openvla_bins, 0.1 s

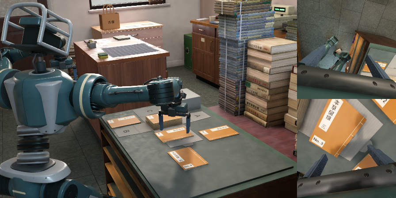R 117 134 1535, 5 94 34, 94 7 -33, 110. L -443 -90 1792, 5 94 34, 93 -16 32, 110. Base. Camera 726, -5 -94 -34

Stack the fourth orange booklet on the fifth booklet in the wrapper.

132 136 113 127 110 121 255 128 128 128 128 128 128 255 128 128 128
